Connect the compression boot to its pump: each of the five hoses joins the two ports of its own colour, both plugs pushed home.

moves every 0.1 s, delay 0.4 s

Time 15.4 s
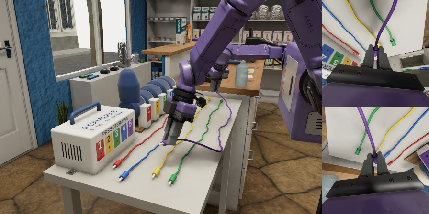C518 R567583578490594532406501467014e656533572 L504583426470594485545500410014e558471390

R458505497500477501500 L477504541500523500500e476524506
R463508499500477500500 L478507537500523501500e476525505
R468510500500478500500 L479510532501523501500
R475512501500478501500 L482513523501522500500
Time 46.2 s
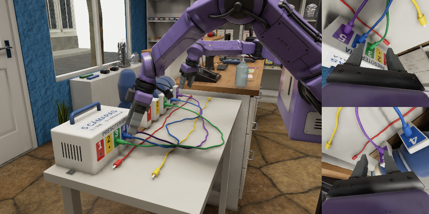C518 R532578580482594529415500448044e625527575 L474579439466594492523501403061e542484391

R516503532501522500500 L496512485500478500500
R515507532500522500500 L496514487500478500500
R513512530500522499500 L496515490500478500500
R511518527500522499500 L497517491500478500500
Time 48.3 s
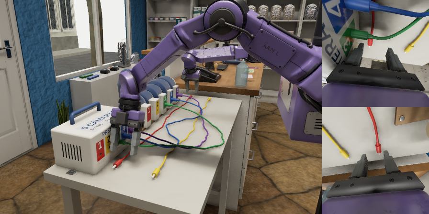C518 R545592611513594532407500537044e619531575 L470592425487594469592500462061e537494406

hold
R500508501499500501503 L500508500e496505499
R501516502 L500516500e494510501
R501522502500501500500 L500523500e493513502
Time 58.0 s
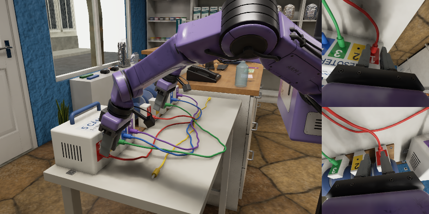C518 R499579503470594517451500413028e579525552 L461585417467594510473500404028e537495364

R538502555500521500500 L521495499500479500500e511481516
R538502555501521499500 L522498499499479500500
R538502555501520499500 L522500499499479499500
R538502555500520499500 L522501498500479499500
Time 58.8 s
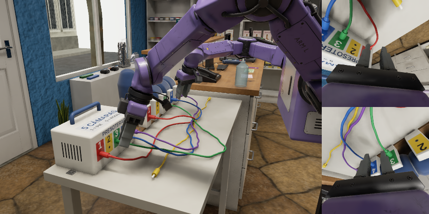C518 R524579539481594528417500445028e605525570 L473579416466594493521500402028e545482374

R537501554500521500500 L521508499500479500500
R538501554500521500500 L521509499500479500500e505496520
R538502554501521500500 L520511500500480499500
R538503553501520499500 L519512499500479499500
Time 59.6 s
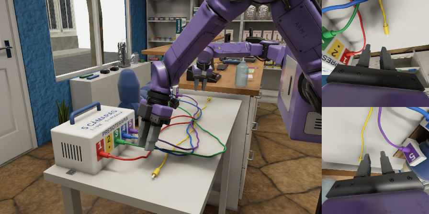C518 R551581578497594533400499492028e635530576 L488583415474594477567501426028e551475389

R515526519501518500500 L507511499500482500500e495507512
R509521511501514500500 L504509499500485500500
R504513505501509500500 L502505499500491500500
hold
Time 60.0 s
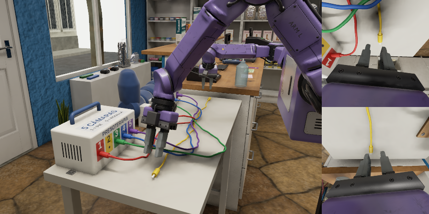C518 R564584596506594533402500517028e645532575 L494589415481594471584500445028e551476397

R500501500500501500500
hold
hold
R500508500 L500509499
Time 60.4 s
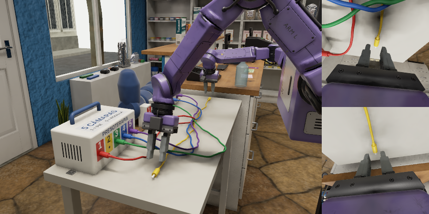C518 R568592601512594532407500536028e645533575 L495592415487594468593500463028e550478401

R500516500 L500517499500499500500
R500522500 L501523498
R500521500 L500521499500499500500
R500517500 L500517499500499500500
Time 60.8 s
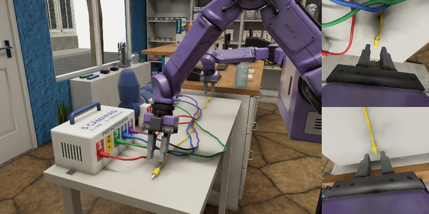C518 R568593601512594532407500536028e645533575 L496593415487594468593500463028e550478401

R501512500 L500513500
R501507499500499500500 L500507500
hold
hold
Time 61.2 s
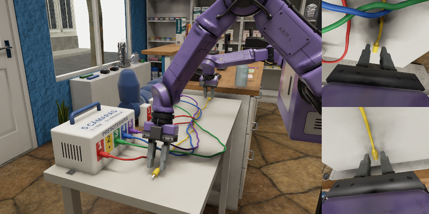C518 R568600602512594532407500537028e644533575 L496600414488594468594500465028e546482405

R500499500500500500472 L500500500500500500472
hold
hold
hold
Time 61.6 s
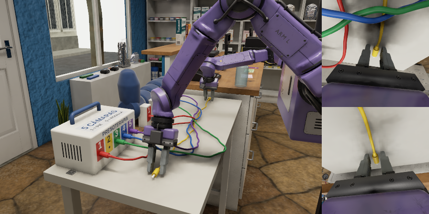C518 R568602601512594532407500536028e643534575 L496602414488594468594500465028e546484406

hold
R500500500
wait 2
R500491500 L500497499
R499481499 L500493500500501500500
R497466497500495500500 L500487500500505500500e504492490
R495458492500490500500 L500484500500510500500
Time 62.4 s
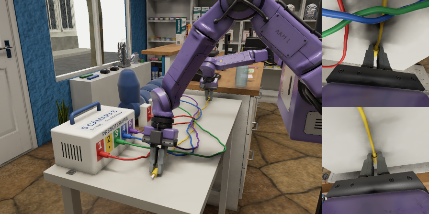C518 R568602601512594532407500536014e643534575 L496602414488594468594500465014e546484406

R487457480500484500500 L499481500500516500500
R478464465500481500500 L498479501500520500500
R469477453500479499500 L496477502500522500500
R465489448500478499500 L494478502500523499500
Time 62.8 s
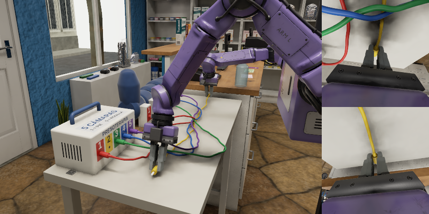C518 R567593601510594532405500531014e645533575 L496599414486594468592500460014e547481403

R464498445500478500500e471495503 L492479503500523500500
R464500444499478500500e470497502 L490480505500523500500
R465501443499478500500 L487482507500523500500
R465500444499478500500 L483485508500523500500e495502474
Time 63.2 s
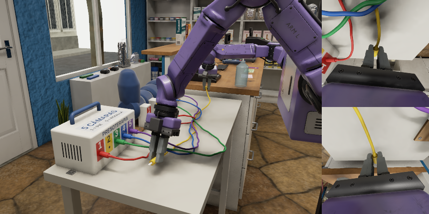C518 R560583589504594534401500510014e643531575 L495592415479594472581500441014e550477399

R465500444500478501500 L480491508500523500500
R464500444499478501500 L478495509501523500500
R464500444499478501500 L479498510501522500500
R464500444499478500500 L479500511501522500500
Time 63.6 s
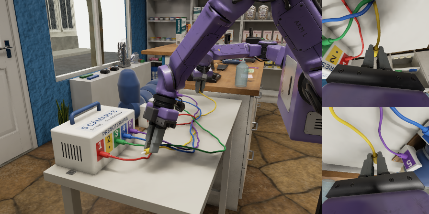C518 R547583569495594534402501483014e631529576 L491585417473594479560500420014e552474391

R465500444500478500500e455497486 L479503511500523500500
R465500444500478500500e456501484 L479505510500523500500
R465500444500478501500 L480507510500523500500
R465501445499478501500 L481509509500523500500
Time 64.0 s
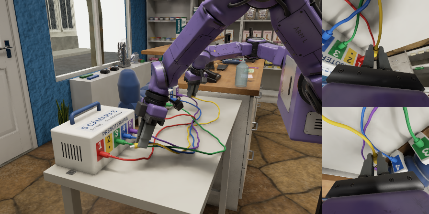C518 R533583546484594530412500453014e613526573 L483583421468594489532500405014e548478382

R466504450499478501500 L484510509500523500500e484522483
R468507458499478500500 L487511508501523500500
R471512471500478500500 L490510506501523500500
R474515484500479501500 L492509505501522501500
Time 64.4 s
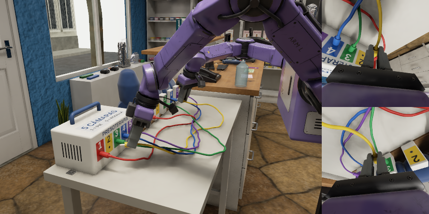C518 R520583526477594525427501431014e597526566 L475585424466594498504500400014e542484377

R480516495500481501500 L495506505500520501500
R486514501499484501500 L497505504500516500500
R493509504 L499502502500510500500
R498504503500496500500 L499501500
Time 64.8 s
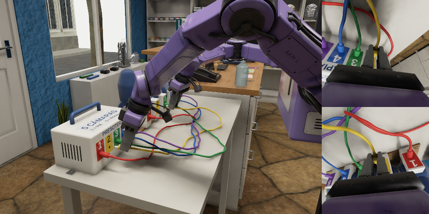C518 R509587513471594518449501414014e587528560 L471589426467594509476500403014e537492370

R500500501
hold
hold
hold
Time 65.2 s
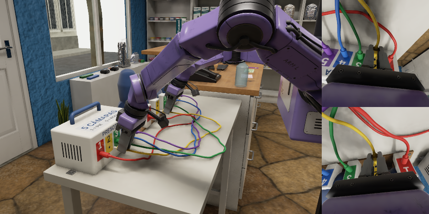C518 R506591514468594513462500408014e587530560 L470590427469594513461500408014e536495367

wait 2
R499500504 L497500499
R497501507 L494500498
R495501508 L492500499
R494500506 L493500501
R493499504 L492500502
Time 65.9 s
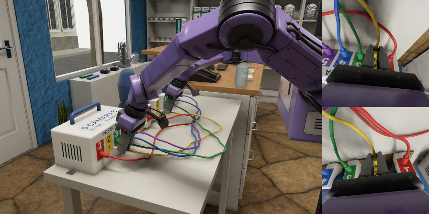C518 R506590514469594513462500408014e587530560 L470590427468594513461500408014e536495367

R492499503 L492500503
R490500504 L490500504
R490500504 L490500504
R492500504 L491499504e496506502
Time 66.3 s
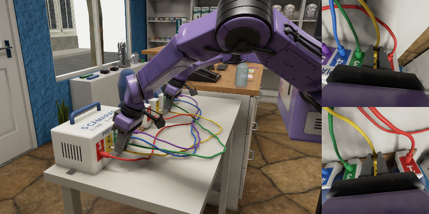C518 R504591516469594513462500408014e587530560 L467591427469594513461500408014e535496368

R493500503500500501500
hold
hold
hold
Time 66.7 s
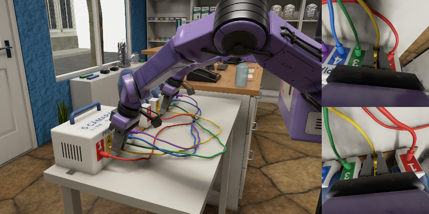C518 R502590517470594513462500408014e586530559 L465591428469594513462500408014e534498370

R489501504e496505497 L489501505
R483502507 L483502508
R480503508 L480502509
R478503509 L478503510
hold
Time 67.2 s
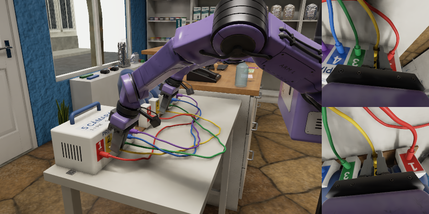C518 R501590517469594513462500408014e586530559 L464591428469594513462500408014e533499369

R484503506 L484503507
R490502504 L490501504
R496500501 L497500502
R501500499 L501500500
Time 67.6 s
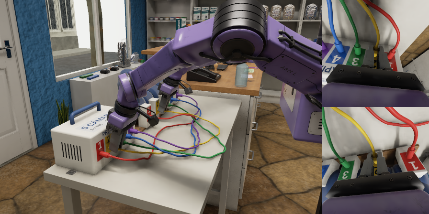C518 R500590518471595513461500408014e584531557 L463590429471595512462500408014e532501372

R504500498 L504500499
L504500499
hold
hold
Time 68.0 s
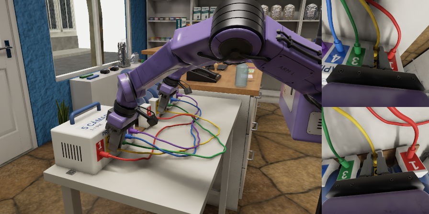C518 R499591518470595513461500408014e584531558 L463591429470595512462500408014e532500372

R501499500500500500500 L501499500500500500500 B500500500
hold
hold
R501499500 L501499500
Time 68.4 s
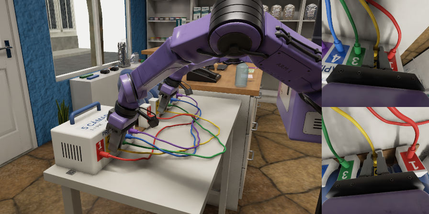C518 R499591518468594513462500408014e586531559 L463591429468594513462500408014e533498370

R501499500500500500514 L501499500500500500514
hold
hold
hold
